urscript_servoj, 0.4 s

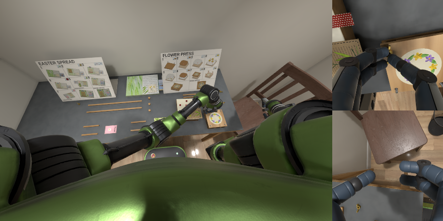R joints 70 4 120 43 -83 106, 327 -654 141, 24 -41 -88, -97 -13 -20, 34, tips 0 -26 130, 12 25 130, -12 24 130. L joints -56 33 69 30 -76 130, 384 -330 57, 0 0 -100, -27 -96 -1, 0, tips 0 9 145, 12 -7 146, -12 -7 146. Torso joints 598. Base. Camera 92 -8 781, 41 -3 -91, -9 -100 0
servoj([1.2288, 0.0617, 2.0875, 0.7559, -1.4518, 1.8483]) # right
rq_move(186) # right
set_thumb([0.000, -0.026, 0.130]) # right
set_index([0.012, 0.025, 0.130]) # right
set_middle([-0.012, 0.024, 0.130]) # right
servoj([-0.9835, 0.5779, 1.2039, 0.5222, -1.3183, 2.2715]) # left
rq_move(255) # left
set_thumb([0.000, 0.009, 0.145]) # left
set_index([0.012, -0.007, 0.146]) # left
set_middle([-0.012, -0.007, 0.146]) # left
set_torso([0.598])
set_base([0.000, 0.000, 0.0000])

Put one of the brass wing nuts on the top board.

servoj([1.2285, 0.0621, 2.0867, 0.7557, -1.4515, 1.8483]) # right
set_index([0.012, 0.024, 0.130]) # right
set_middle([-0.012, 0.025, 0.130]) # right
servoj([-0.9834, 0.5773, 1.1962, 0.5231, -1.3114, 2.2672]) # left
rq_move(252) # left
set_thumb([0.000, 0.011, 0.145]) # left
set_index([0.012, -0.009, 0.146]) # left
set_middle([-0.012, -0.009, 0.146]) # left
set_base([0.000, 0.000, -0.0001])
